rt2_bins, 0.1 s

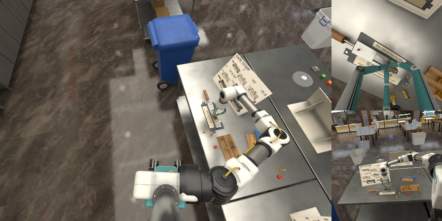R 529 -384 906, -5 -3 -100, -96 -28 6, 7, tips 0 -3 198, 13 7 199, -11 6 199. Base. Camera 38 -9 1997, 42 2 -91, 4 -100 -1

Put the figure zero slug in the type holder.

0 128 128 128 128 128 128 255 128 126 130 137 130 131 119 130 131 128 128 128
